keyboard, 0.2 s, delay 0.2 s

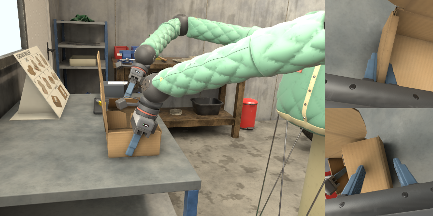R -131 283 1057, -32 79 -52, -15 50 85, 59. L -85 367 790, -36 93 -8, -19 1 98, 9. Base. Camera 1248, 1 28 96, 100 -4 0

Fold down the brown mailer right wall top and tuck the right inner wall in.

R> d4 f9 s19 i3 j1 L> x6
